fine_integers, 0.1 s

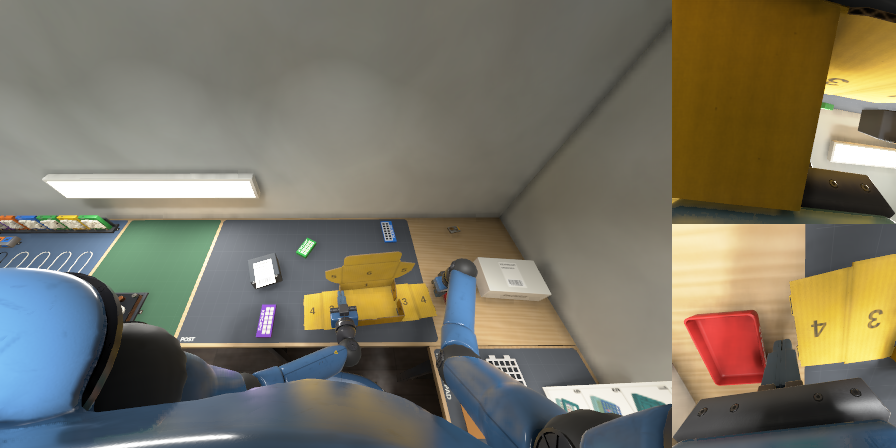R 518 -340 38, 5 1 -100, -27 96 0, 0. L 432 46 65, 90 24 -35, -26 97 0, 3. Base. Camera 102 12 925, 62 10 -78, 16 -99 0
51816,-34030,3773,-4220,30602,96,0,43220,4649,6480,-2543,19180,1695,265,0,0,0

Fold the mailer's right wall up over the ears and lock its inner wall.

51630,-34066,2295,-4221,30618,103,495,43406,4776,5995,-2537,19094,1695,0,-6,6,2
